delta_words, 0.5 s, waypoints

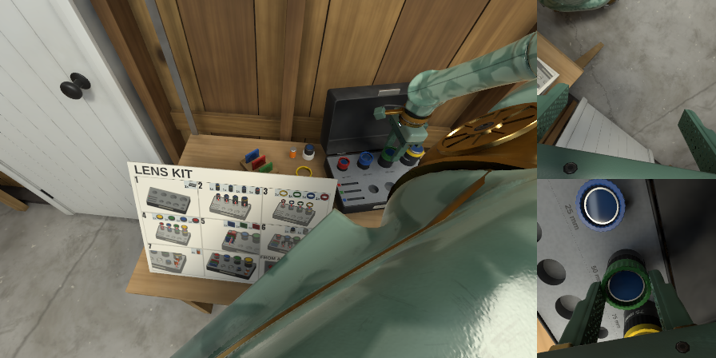R 371 546 486, 1 100 0, -7 0 100, 44. L -414 317 -12, 0 100 -1, -91 -1 -42, 110. Base. Head -42 55. Camera 1444, 0 82 57, 100 0 0

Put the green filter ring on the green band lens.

R left 1 down 3 near 1 cw 5 open 14 L away 1 E501500
